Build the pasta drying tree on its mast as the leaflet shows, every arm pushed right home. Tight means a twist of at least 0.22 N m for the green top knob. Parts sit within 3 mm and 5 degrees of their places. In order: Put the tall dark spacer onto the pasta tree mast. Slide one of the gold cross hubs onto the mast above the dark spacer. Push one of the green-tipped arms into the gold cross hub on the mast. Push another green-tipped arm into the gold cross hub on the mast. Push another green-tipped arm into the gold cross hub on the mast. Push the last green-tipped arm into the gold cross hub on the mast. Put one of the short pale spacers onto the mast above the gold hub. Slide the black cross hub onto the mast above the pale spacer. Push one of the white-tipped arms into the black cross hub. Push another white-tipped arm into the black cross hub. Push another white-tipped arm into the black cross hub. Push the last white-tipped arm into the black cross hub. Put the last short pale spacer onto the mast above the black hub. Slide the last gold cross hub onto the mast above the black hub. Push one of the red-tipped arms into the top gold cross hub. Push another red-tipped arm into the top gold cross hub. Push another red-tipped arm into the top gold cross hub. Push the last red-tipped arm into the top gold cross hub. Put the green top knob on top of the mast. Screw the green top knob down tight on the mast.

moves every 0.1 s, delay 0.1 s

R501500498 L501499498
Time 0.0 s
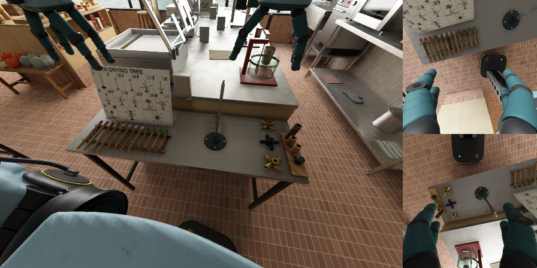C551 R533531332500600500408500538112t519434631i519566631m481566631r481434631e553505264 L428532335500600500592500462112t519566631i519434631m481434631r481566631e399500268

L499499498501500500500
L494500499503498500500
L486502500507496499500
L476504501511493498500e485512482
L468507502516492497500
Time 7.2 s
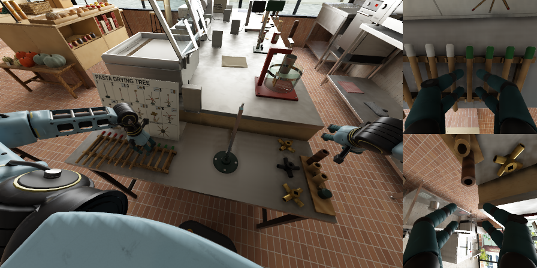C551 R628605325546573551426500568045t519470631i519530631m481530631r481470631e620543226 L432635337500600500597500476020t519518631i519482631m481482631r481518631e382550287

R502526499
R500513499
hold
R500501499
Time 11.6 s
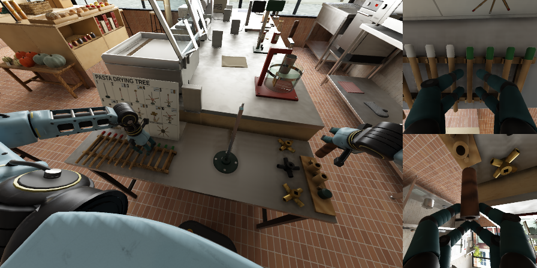C551 R623595325540572557419500558024t519480630i519520631m481506630r481496630e621541221 L432635337500600500597500476020t519518631i519482631m481482631r481518631e382550287

R480434499500484500500
R480434499500484500500e498485488
R479434500500483500500e497483492
R477434500500483500500e496482497
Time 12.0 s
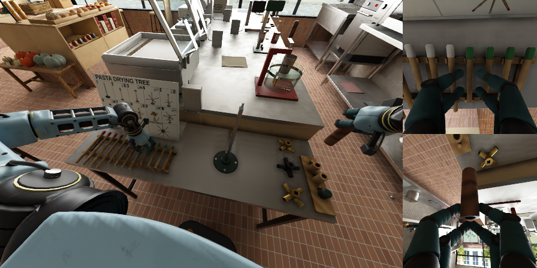C551 R616572325529572564409500541024t519480630i519520631m481506630r481496630e620536216 L432635337500600500597500476020t519518631i519482631m481482631r481518631e382550287

R472436500500482500500e495482501
R467439500500482500500
R459444500500481500500
R453450501500481500500
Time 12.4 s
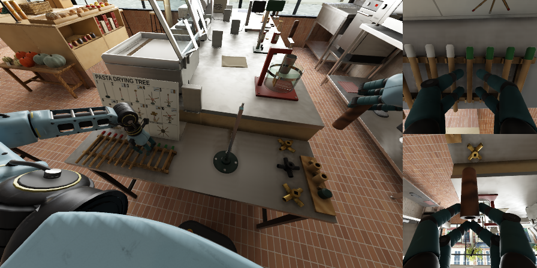C551 R605551326515572568402500521024t519480630i519520631m481506630r481496630e618530217 L432635338500600500597500476020t519518631i519482631m481482631r481518631e382550287

R447457501500481500500
R443465501500481501500e490480516
R438473501500482501500e489480517
R435479501500482501500e488481519
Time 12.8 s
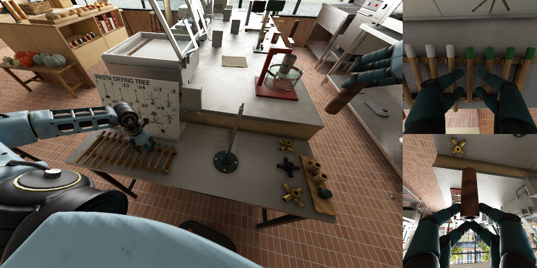C551 R585538327499572569400500499024t519480630i519520631m481506630r481496630e615523222 L432635337500600500597500476020t519518631i519482631m481482631r481518631e382550287

R433484501500483500500e487483522
R433487501500483500500e486484524
R432489502500483500500e484484525
R433489502500483501500e482485526
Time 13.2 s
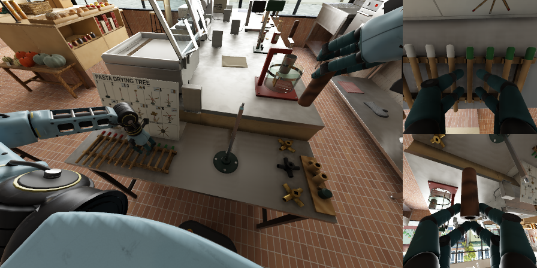C551 R561533328486572568402501479024t519480630i519520631m481506630r481496630e610517230 L432635337500600500597500476020t519518631i519482631m481482631r481518631e382550287

R432489502500483501500e480485528
R433489501501483501500e478487529
R436491501501484501500e477488528 L500499499
R443494501500486501500e478491526
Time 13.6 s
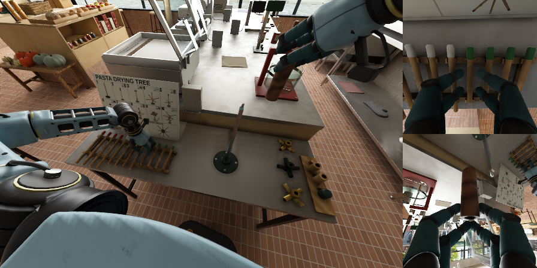C551 R538529329472572563408500460024t519480630i519520631m481506630r481496630e603512240 L432636337500600500597500476020t519518631i519482631m481482631r481518631e382550287

R459500500500490501500e484496519
R476507500500494501500e493500511
R491508499501497501500
hold
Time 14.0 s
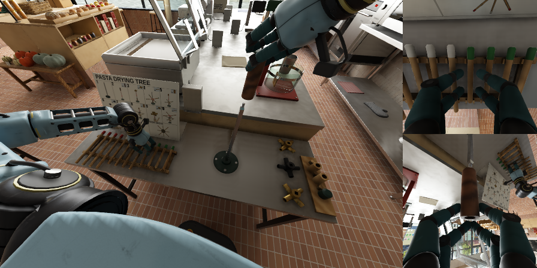C551 R526531329466572560413500451024t519480630i519520631m481506630r481496630e599510245 L432636337500600500597500476020t519518631i519482631m481482631r481518631e382550287

hold
hold
R500500498
R500501498
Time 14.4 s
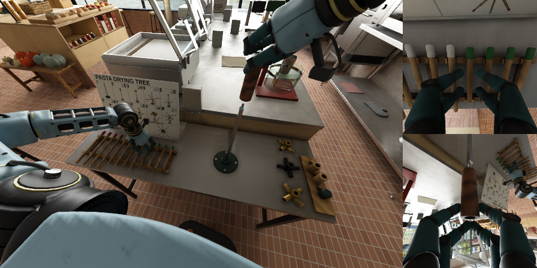C551 R526531329466572561413500451024t519480630i519520631m481506630r481496630e599511245 L432636337500600500597500476020t519518631i519482631m481482631r481518631e382550287

R501505498
R501510498
R500514499500500501500
R500517499
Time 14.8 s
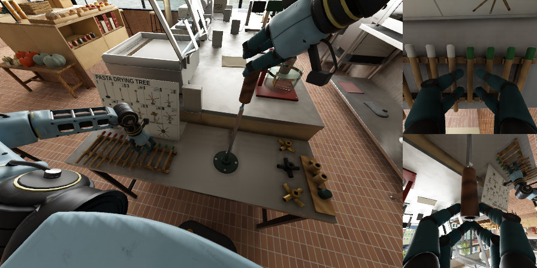C551 R526534329466572561413500451024t519480630i519520631m481506630r481496630e600512245 L432636337500600500597500476020t519518631i519482631m481482631r481518631e382550287

R500520499
R501523498
R501533498e505508501
R501544498e506510502
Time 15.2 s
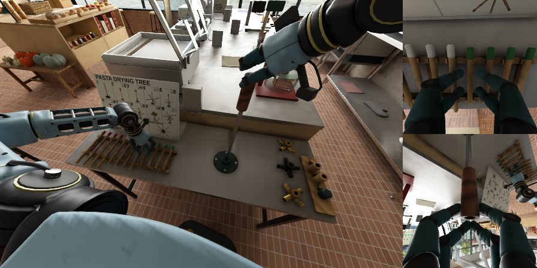C551 R526542329465571561413499451024t519480630i519520631m481506630r481496630e602514245 L432636337500600500597500476020t519518631i519482631m481482631r481518631e382550287

R501555498e506512504
R501560498e506515506
R501562498e505516508
R501562498499500500500e503517511
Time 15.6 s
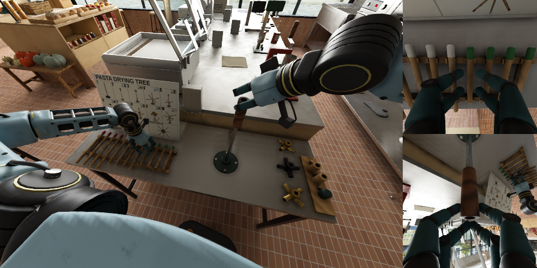C551 R526563329465571561413499451024t519480630i519520631m481506630r481496630e604519247 L432635337500600500597500476020t519518631i519482631m481482631r481518631e382550287

R500562498e502519513
R500562498e501521515
R500563498e501525516
R500563497e501530517
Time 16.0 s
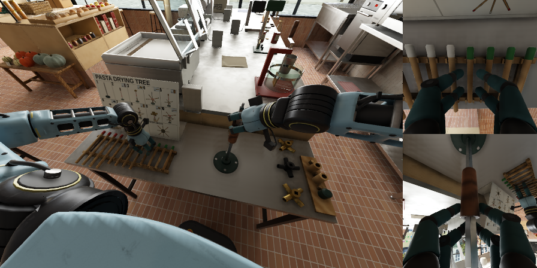C551 R526585329465572560413499451024t519480630i519520631m481506630r481496630e605526252 L432635337500600500597500476020t519518631i519482631m481482631r481518631e382550287

R501563498e500534517
R501561498
R501557498
R501552498
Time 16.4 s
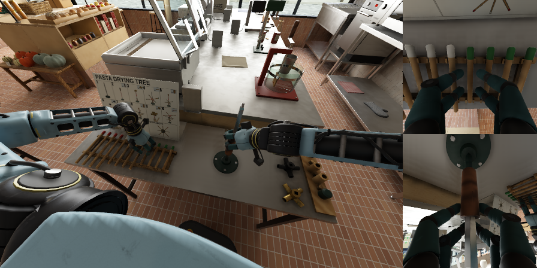C551 R526607329465572560413498451024t519480630i519520631m481506630r481496630e605539257 L432635337500600500597500476020t519518631i519482631m481482631r481518631e382550287

R501539498
R501526499
R501512499
hold
